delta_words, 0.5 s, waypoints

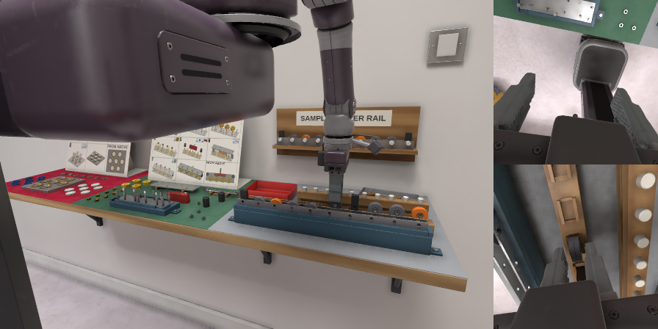R 221 254 675, 0 100 0, 41 0 91, 24. L -305 15 715, 0 100 0, 91 0 -41, 94. Base. Camera 326, -1 24 97, 100 4 0

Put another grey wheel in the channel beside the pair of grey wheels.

R down 5 tipaway 0 close 24 L right 0 tipaway 0 B500500500
